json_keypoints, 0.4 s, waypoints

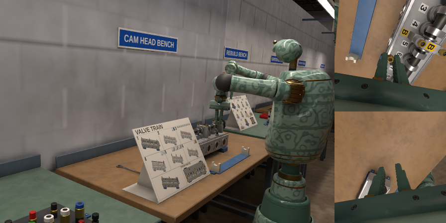R 433 -356 317, 0 0 -100, -90 -43 0, 22. L 421 40 209, -1 2 -100, 99 -10 -1, 12. Base. Camera 119 1770 534, 33 -93 -16, -94 -35 6
{"right": {"points": [433.9, -355.4, 437.0, 452.4, -346.4, 316.9, 414.3, -364.7, 317.1]}, "left": {"points": [422.2, 38.0, 328.7, 437.6, 38.2, 208.6, 405.4, 41.5, 208.8]}, "base": [0.0, 0.0, 0.000]}

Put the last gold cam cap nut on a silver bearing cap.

{"right": {"points": [433.7, -355.8, 437.0, 452.2, -346.6, 316.9, 414.1, -364.9, 317.1]}, "left": {"points": [427.7, -71.3, 342.7, 437.7, -69.8, 222.7, 417.5, -71.1, 222.7]}, "base": [0.0, 0.1, 0.000]}
